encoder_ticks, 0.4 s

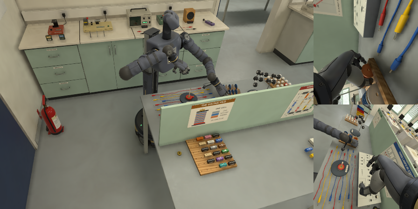R joints 133 76 -93 132 -67 76 -150, 358 -210 349, -6 9 -99, 84 54 0, 40, tips 15 9 116, 15 85 117, 7 43 74, -10 40 66, -22 39 60. L joints 44 29 -59 101 5 -71 3, 627 141 40, 47 52 -72, -74 67 0, 35, tips 15 -12 124, 15 -81 125, 6 -43 74, -10 -40 66, -22 -39 60. Torso joints 712. Base. Camera 1008 -1283 1238, -45 56 -70, 76 65 3
3562,2915,995,3545,1281,2913,347,40,15,9,116,15,85,117,7,43,74,-10,40,66,-22,39,60,2553,2374,1378,3192,2104,1242,2085,35,15,-12,124,15,-81,125,6,-43,74,-10,-40,66,-22,-39,60,712,0,0,2048

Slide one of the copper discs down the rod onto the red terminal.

3562,2915,995,3545,1281,2913,347,40,15,9,116,15,86,117,7,43,75,-10,40,66,-21,39,59,2550,2373,1378,3188,2100,1247,2087,31,15,-16,124,15,-76,125,6,-43,74,-10,-40,66,-21,-39,60,712,0,0,2048
